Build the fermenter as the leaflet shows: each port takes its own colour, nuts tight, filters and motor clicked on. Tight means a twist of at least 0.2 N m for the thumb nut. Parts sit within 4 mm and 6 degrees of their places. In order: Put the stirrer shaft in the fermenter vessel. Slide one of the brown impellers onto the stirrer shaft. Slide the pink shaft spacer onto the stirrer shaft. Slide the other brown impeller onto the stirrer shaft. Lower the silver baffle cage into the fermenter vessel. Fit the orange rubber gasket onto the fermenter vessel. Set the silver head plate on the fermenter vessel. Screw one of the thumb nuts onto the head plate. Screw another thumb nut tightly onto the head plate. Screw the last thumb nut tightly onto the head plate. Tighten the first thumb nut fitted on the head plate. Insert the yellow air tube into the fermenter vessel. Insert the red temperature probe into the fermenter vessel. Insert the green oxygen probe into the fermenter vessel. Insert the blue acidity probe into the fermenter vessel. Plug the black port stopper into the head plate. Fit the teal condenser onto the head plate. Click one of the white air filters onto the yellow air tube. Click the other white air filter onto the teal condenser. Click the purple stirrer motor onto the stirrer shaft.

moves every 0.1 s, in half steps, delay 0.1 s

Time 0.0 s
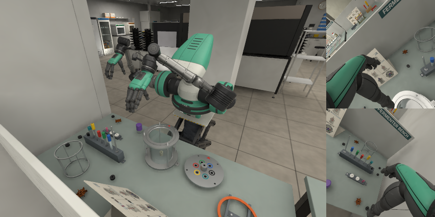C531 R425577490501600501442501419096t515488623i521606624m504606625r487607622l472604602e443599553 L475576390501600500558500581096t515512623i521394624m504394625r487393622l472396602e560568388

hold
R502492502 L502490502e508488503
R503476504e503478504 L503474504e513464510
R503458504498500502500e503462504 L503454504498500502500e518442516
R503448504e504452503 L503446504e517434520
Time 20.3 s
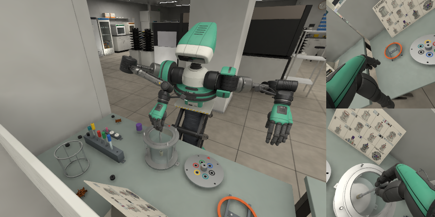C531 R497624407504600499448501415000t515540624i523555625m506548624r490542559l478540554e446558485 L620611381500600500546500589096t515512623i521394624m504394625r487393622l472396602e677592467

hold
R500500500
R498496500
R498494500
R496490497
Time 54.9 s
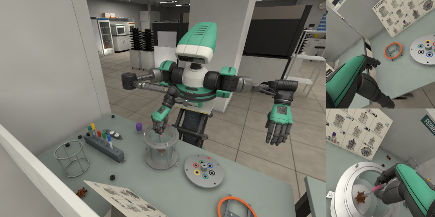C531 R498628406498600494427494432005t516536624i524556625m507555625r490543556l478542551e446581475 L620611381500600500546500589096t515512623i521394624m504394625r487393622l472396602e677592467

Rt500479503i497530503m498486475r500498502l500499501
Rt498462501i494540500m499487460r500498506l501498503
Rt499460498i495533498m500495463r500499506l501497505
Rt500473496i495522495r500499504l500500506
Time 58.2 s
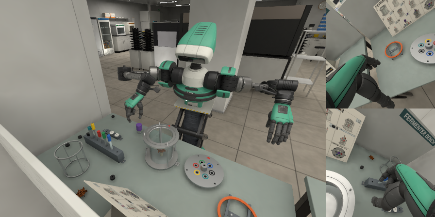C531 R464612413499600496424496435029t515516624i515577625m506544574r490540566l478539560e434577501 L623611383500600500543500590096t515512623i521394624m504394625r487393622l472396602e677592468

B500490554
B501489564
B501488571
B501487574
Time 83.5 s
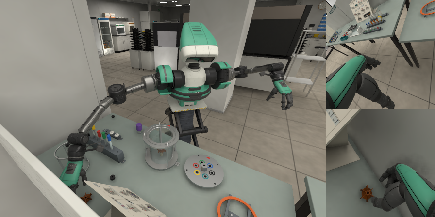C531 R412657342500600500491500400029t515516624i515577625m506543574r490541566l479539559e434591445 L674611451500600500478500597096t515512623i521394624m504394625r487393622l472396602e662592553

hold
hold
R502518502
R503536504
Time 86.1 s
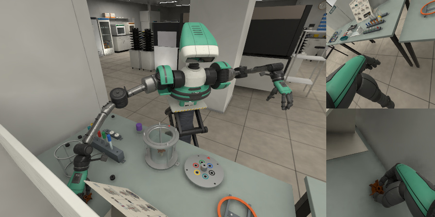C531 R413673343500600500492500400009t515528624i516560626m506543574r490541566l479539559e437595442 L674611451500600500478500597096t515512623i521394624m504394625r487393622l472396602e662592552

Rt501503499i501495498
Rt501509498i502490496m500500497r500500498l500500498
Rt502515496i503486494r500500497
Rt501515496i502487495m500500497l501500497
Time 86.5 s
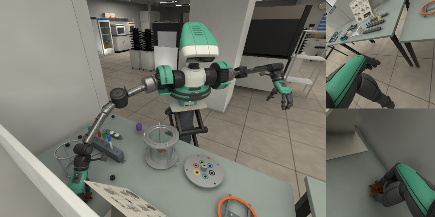C531 R413673343500600500492500400007t515528624i516557626m506543574r490541566l479539559e437595442 L674611451500600500478500597096t515512623i521394624m504394625r487393622l472396602e662592552

Rt502516496i502486495m500500497r500500497
Rm500500497r500500497l501501498
Rm500500497l501501498
Ri502485494m500500497r500500497l500500498
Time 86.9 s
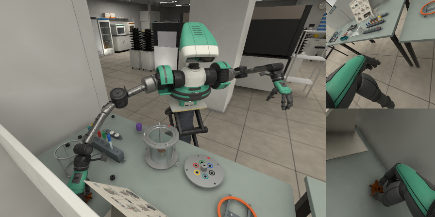C531 R413673343500600500492500400005t515530624i516556626m506543570r490540562l479540556e437595442 L674611451500600500478500597096t515512623i521394624m504394625r487393622l472396602e662592552

Rm500500497l500500498
R500496500
R500482500m500500497r500501497l500501498
R502468502500496500500
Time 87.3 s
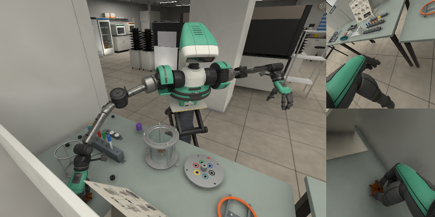C531 R413673343500600500492500400005t515530624i516556626m506544566r490540559l479540553e437595442 L674611451500600500478500597096t515512623i521394624m504394625r487393622l472396602e662592552

R513458510500490500500
R525454522500486500500m500501498r500501499l500501499
R542442532500480500500
R555432540500474500500
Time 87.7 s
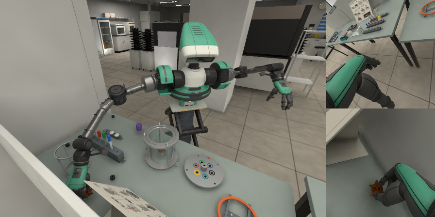C531 R415665345500600500498500400005t515530625i516556626m506544564r490541557l478541552e433591447 L674611451500600500478500597096t515512623i521394624m504394625r487393622l472396602e662592552

R564422547500470500500r500501499
R570418550502466498500
R572420552502462498500
R576424554502458498500
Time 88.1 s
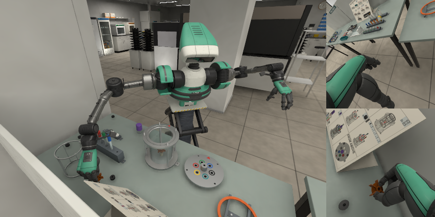C531 R428649354499600499519500402005t515530625i516556626m506545563r490542556l478542551e427584460 L674611451500600500478500597096t515512623i521394624m504394625r487393622l472396602e662592552

R577428557502458498500
R581432557502460498500
R583436559500464498500
R585440562502466498500e496496534
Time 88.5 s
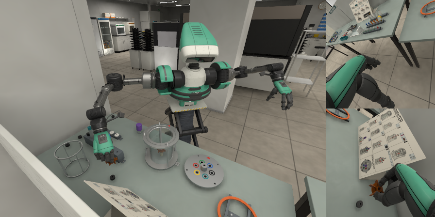C531 R444634366499600499547500412005t515530625i516556626m506545563r490543556l478542551e425580470 L674611451500600500478500597096t515512623i521394624m504394625r487393622l472396602e662592552

R587442562502470498500e496502532
R589444562502472498500
R589444562502474498500
R589448562502476498500
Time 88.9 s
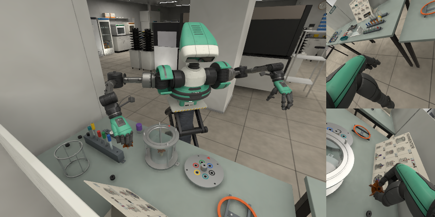C531 R462621379499600499565500424005t515530625i516556626m506545563r490543556l478542551e424579477 L674611451500600500478500597096t515512623i521394624m504394625r487393622l472396602e662592553

R589448562502480498500
R588448564502480498500
R587450562502480498500
R583454559500482498500
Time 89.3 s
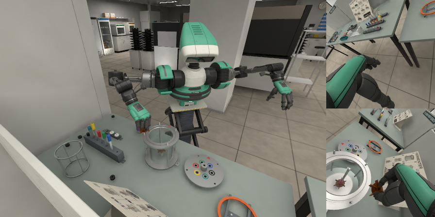C531 R481610393499600499576500435005t515530625i516556626m506545563r490543556l478542551e424578480 L674611451500600500478500597096t515512623i521394624m504394625r487393622l472396602e662592553

R572462550500484498500
R557474540502486498500
R535496525502490500500
R517512510502492500500
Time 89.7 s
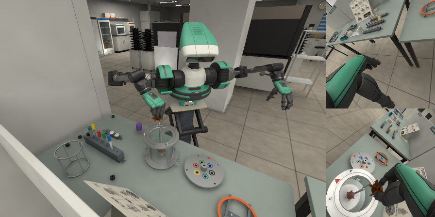C531 R496602403500600499583500444005t515530625i516556626m506545563r490543556l478542551e424578477 L674611451500600500478500597096t515512623i521394624m504394625r487393622l472396602e662592553

R506514503
hold
hold
Rt502515495i502486495
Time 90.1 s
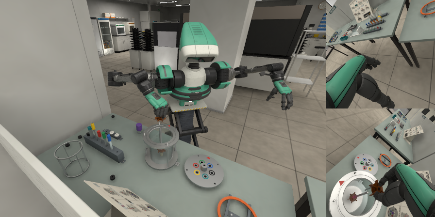C531 R498604405499600500585501447005t515530625i516556626m506545563r490543556l478542551e424578477 L674611451500600500478500597096t515512623i521394624m504394625r487393622l472396602e662592553

R500502500
R500516502
R501534504
R501542506500500502500
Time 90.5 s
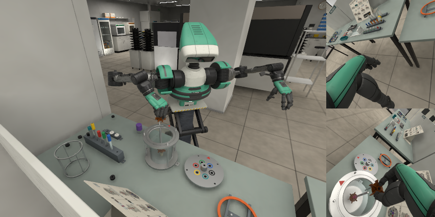C531 R498606405500600500585500447005t516531624i516557626m506545563r490543556l478542551e424578477 L674611451500600500478500597096t515512623i521394624m504394625r487393622l472396602e662592553

R501542504
R502532502498500502500e501504506
R500524502
R500518500
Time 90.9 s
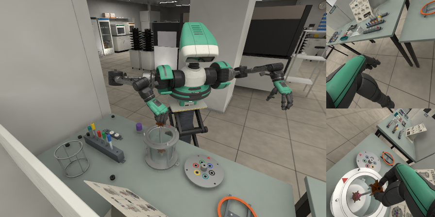C531 R498614406498600500585501447005t516531624i516557626m506545563r490543556l478542551e424578480 L674611451500600500478500597096t515512623i521394624m504394625r487393622l472396602e662592553

R500518500
R500524500
R500530500
R500534500
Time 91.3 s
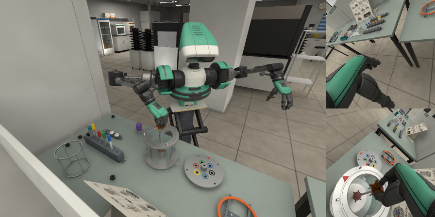C531 R498619406498600500585501447005t516531624i516557626m506545563r490543556l478542551e424578481 L674611451500600500478500597096t515512623i521394624m504394625r487393622l472396602e662592552

R500534500
R500534500
R498530500
R498518500
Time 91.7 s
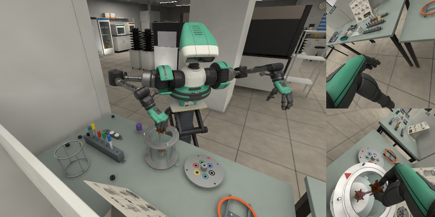C531 R498626406498600500585501447005t516531624i516557626m506545563r490543556l478542551e424578481 L674611451500600500478500597096t515512623i521394624m504394625r487393622l472396602e662592552

R500506500
hold
hold
Rt502512496i502489496
Rt501501501i500504501m500497511r499500500
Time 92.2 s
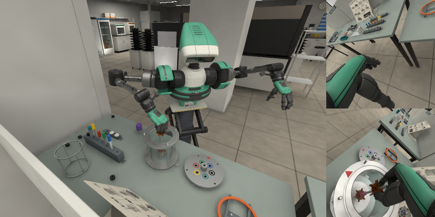C531 R498628406498600499585501447005t516531624i516557626m506545563r490543556l478542551e424578482 L674611451500600500478500597096t515512623i521394624m504394625r487393622l472396602e662592552

Rt500485503i502525503m499506540r500499502l501499501
Rt499468502i505540501m497540559r500498506l500500503
Rt499462499i507539498m500556549r500497506l501498504
Ri504520497m501550522r500499507l501498507
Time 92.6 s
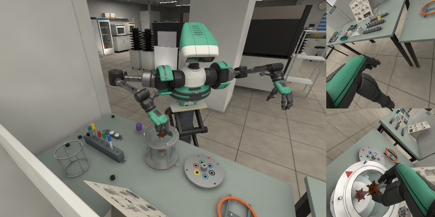C531 R498628406499600499585501447033t516517627i518580629m505550604r490541558l478541552e424578482 L674611451500600500478500597096t515512623i521394624m504394625r487393622l472396602e662592552

Rt500485497i503512497m501525503
Rt500493498i502507498m501514499r500501503
hold
Rr500500501l500500501
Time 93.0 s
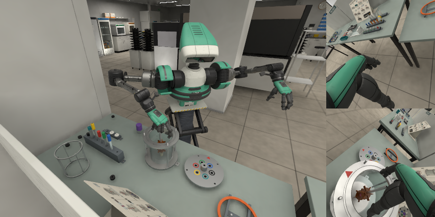C531 R498628406498600499585501447096t515489623i523604625m506601626r490540565l479539559e424578482 L674611451500600500478500597096t515512623i521394624m504394625r487393622l472396602e662592552

R500486500t500507501i500493501m500493500
R500462500t500512501i500488501m500488500
R498446502t500515501i500488501m500488500
R496444501502502500500t500511500i500490500m500489500
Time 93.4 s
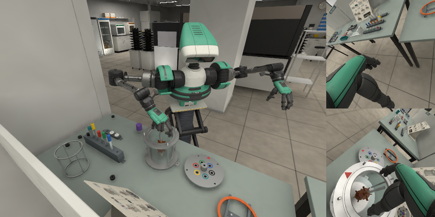C531 R498625406498600499585501447088t515495624i524598626m506599625r490540566l479539560e424578482 L674611451500600500478500597096t515512623i521394624m504394625r487393622l472396602e662592552

R482454498500506500500t500504500i500498500m500498500r500500499l500500499
R459468493500510500500t499503500m500499500r499500500l500500499
R431476487498514500500i500501500m500500499r499500500l500499500e501504538
R405476483498518498500t500508500i500497500m500496500r500500499l500500499e504504547
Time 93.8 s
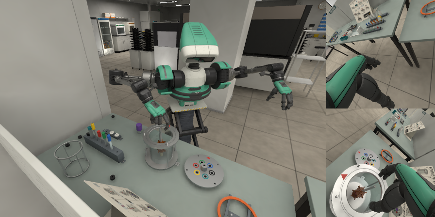C531 R494615405498600499583501444072t515505624i524591626m506591625r490540566l479539559e424577484 L674611451500600500478500597096t515512623i521394624m504394625r487393622l472396602e662592552

R387478481498520498500t500501500i500499500m500498500r501500500l500500501e506502547
R380480480498520500500i500501500e505502541
R378484480498522500500t500497500i500498500m500499500r500500501e504504531
R376488480498524500500
